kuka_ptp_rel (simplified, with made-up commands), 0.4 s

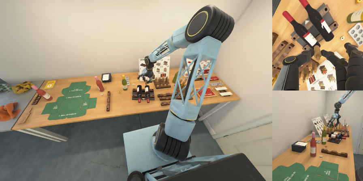R joints 36 36 34 111 -29 37 -18, 681 -91 198, 7 3 -100, 83 56 7, 17, tips 0 -22 175, 30 95 176, 0 19 177, -30 95 176. Torso joints 576. Base. Camera 14 185 921, 61 -14 -78, -23 -97 0

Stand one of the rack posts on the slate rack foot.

PTP_REL {A1 -8.15, A2 -3.05, A3 -0.70, A4 5.22, A5 -0.17, A6 -2.69, A7 11.50}
GRIP(2.7)
